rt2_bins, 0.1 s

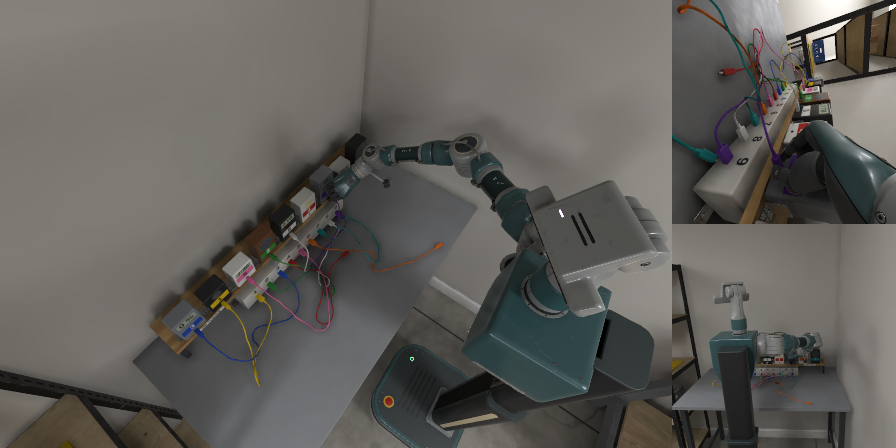R 683 -247 125, 59 14 -80, -10 99 9, 1, tips 19 37 124, 15 61 128, 7 45 63, -11 43 56, -22 42 51. Base. Camera 226 383 1119, 31 -45 -83, -82 -57 0

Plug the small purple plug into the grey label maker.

0 128 128 128 128 128 128 249 128 126 128 128 129 128 128 128 128 128 128 128 128 128 128 128 128 128
